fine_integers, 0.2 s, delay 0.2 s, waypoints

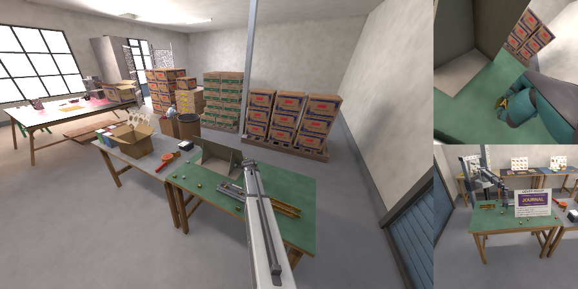R 721 -293 48, 0 0 -100, 65 -76 0, 4, tips 15 29 121, 15 65 123, 7 33 81, -8 30 73, -16 31 64. Base. Camera 41 145 786, 83 -23 -51, -27 -96 0
72140,-29345,4762,29432,10972,-17,445,1515,2936,12149,1538,6458,12254,660,3304,8063,-795,3018,7292,-1635,3085,6395,0,0,0

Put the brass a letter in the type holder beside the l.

70995,-19559,7422,29437,10977,-29,0,1623,4257,11739,1732,5013,11957,663,3134,7427,-786,2854,6678,-1589,2976,6001,35,39,-7
